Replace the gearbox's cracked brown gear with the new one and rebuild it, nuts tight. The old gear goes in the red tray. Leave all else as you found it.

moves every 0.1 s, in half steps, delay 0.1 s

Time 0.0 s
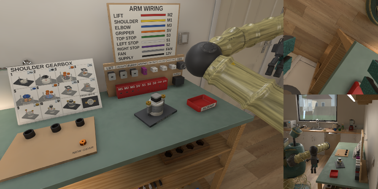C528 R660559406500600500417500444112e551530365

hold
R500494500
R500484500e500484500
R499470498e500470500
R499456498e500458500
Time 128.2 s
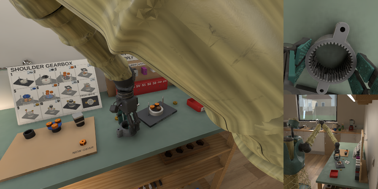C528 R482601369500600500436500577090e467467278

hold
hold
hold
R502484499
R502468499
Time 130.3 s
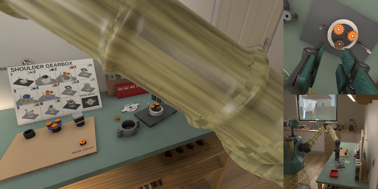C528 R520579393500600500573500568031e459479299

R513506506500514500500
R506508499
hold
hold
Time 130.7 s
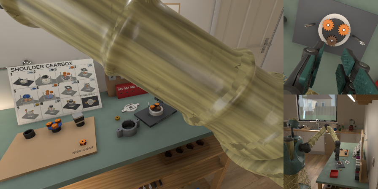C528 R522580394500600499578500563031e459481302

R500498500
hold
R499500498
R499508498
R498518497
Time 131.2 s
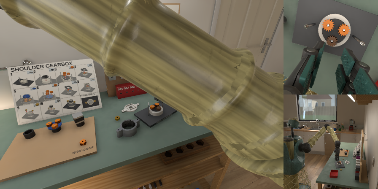C528 R522581394500600500577500563031e459481302

R499540498
R501558497
R502556499
R502542499
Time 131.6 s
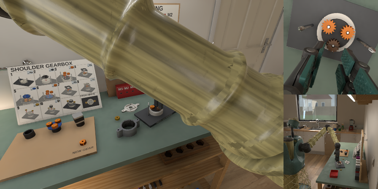C528 R522591394501600499577500563031e458484306

R501526497
R501514497
hold
hold
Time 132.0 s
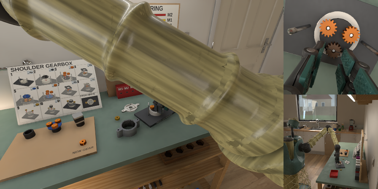C528 R522595394500600500577500563031e457485308

R500500500501500502479
hold
hold
hold
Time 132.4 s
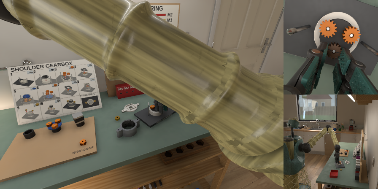C528 R522596394500600500577500563020e457485308

R501498497
hold
hold
R500478500
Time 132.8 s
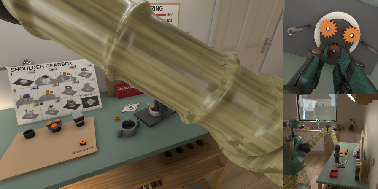C528 R522595394500600500577500563020e457485308

R500456500
R502432499
R507420500
R532430514
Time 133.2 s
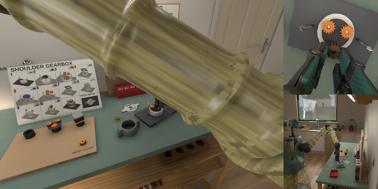C528 R522582394499600500577500563020e459480303

R562450528499500498500
R583476541
R595492545
R600500545
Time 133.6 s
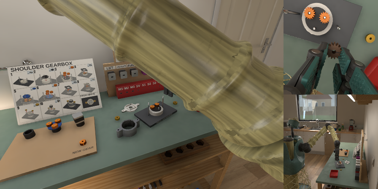C528 R539575402500600500577500563020e466476317

R600502545
R601502546
R600500545
R600500545
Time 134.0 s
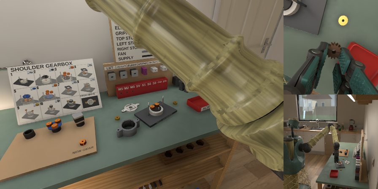C528 R560575412500600500577501563020e477474338

R599502543
R587512539
R570522530
R541528517
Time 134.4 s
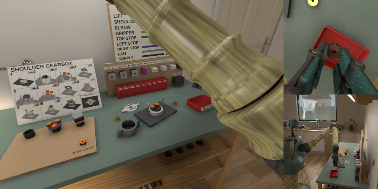C528 R579578420500600499577501563020e488476356

R516526507
R503520501
R502512499
hold
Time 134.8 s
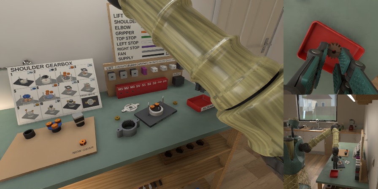C528 R581583421500600500577500563020e490478360

hold
hold
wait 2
R505520492
R512542488
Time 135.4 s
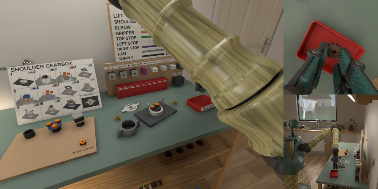C528 R581583421500600500577500563020e490478360

R513556487
R512560488
R506560491
R502554496
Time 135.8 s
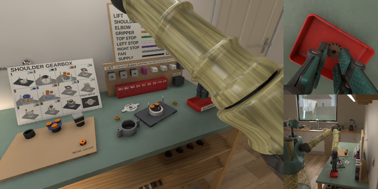C528 R583594419500600500577500563020e493481365

R499540498
R501526497
R499512498
R501506497500500500512
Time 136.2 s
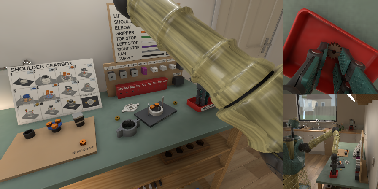C528 R583604419500600500577500563020e495484369

hold
R502502499500500500500
hold
hold
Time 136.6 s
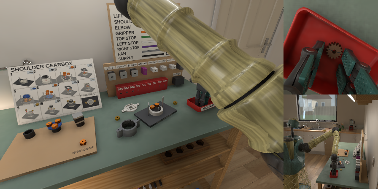C528 R584605419500600500577500563032e495484369

hold
R501486497e503490493
R502470499
R500454500
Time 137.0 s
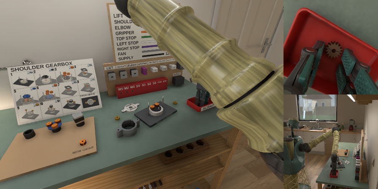C528 R584602419500600500577500563032e495482368

R498440497
R490420492
R476408487
R451420473
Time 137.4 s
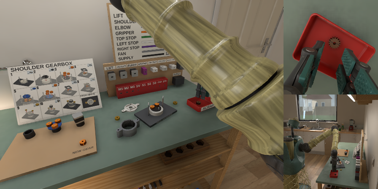C528 R582588418500600500577500563032e492479362

R427442460
R411468453
R404490453
R403498451
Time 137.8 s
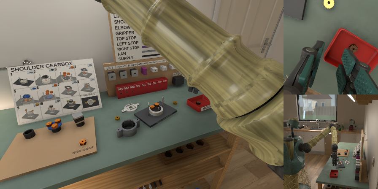C528 R563578409500600500577499563032e477475339

R403498449
R403498449
R402500450
R402500450
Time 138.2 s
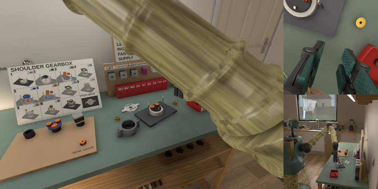C528 R544578399501600500577499563032e468476322

R402498450
R402498450
R403498449
R404498450
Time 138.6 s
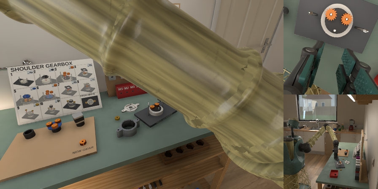C528 R520578387501600500577499563032e458480293

R402498450
R402498450
R403498451
R403500451
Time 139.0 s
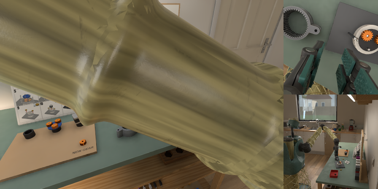C528 R499578376501600500577499563032e455485270

R403500451
R402498450e502528415
R402498450e503530421
R400498451e508526428
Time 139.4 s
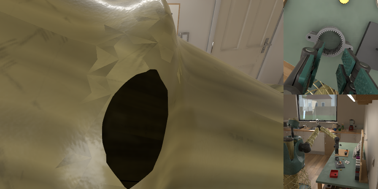C528 R478578365501600500577499563032e456492251

R401500452e509524434
R403498451e509524438
R402500450
R403502451
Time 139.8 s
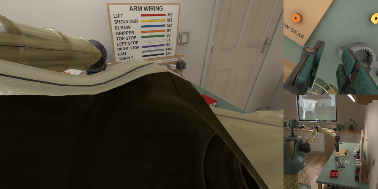C528 R459578356501600500577499563032e457496240

R406508454
R423528462
R447546474e493538481
R471548487
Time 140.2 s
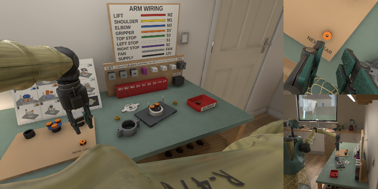C528 R440584346501600500577499563032e458504230

R488536496
R499520498
R502510499
R500504500
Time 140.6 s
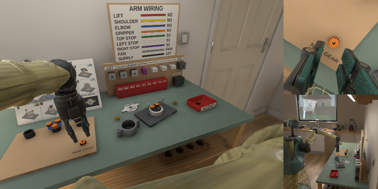C528 R439590345500600500577500564032e457507230

hold
hold
hold
R503528501501496502500
R504556500501492502500
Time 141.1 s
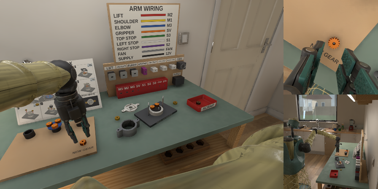C528 R439590346500600500577500564032e456508230

R504556500500494500500
R500538500
R502524499
R502514499
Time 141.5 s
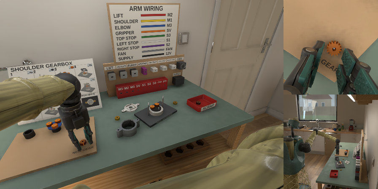C528 R439601346500600500575500566032e455512231

hold
R500500500
R500498500500500500477
hold
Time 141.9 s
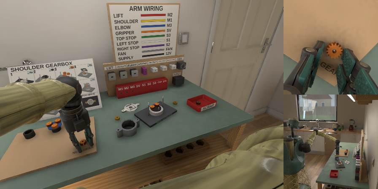C528 R439603346500600500575500566032e454513232

hold
hold
hold
hold
R500464500e506488494
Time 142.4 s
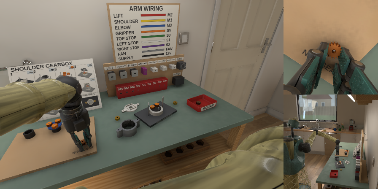C528 R439602346500600500575500566020e454512232

R503426501
R512404504
R526404512
R548424529
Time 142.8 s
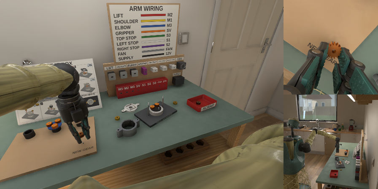C528 R441587346499600500575500566020e458503231

R571450544e500464535
R588476552e493474546
R593492553501502497500e489478556
R593500553e488478561
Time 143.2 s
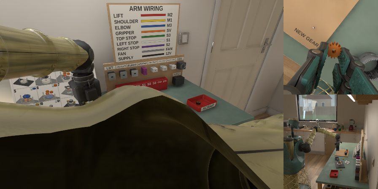C528 R457577356499600500575501566020e457495241

R593500553e488478566
R594502555500502500500e489478570
R593502553e490478576
R595500552e492478580
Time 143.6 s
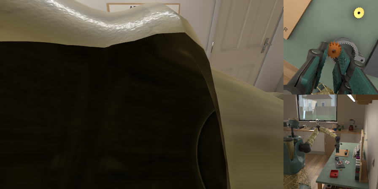C528 R477577368499600500576501565020e455490257

R593500553
R594500555502502499500
R594500555
R593500553501502497500
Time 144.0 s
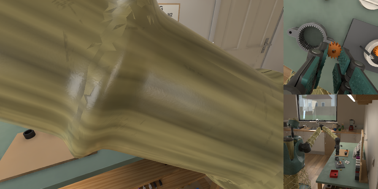C528 R498577380499600500577501564020e456484277

R592500552
R583500548
R572500541502502499500
R549506527
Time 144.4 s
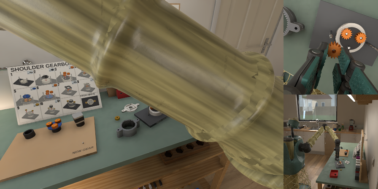C528 R514577389500600499577501564020e458480292

R527510514e501506532
R510510505e496510516
R504508502
R502504499
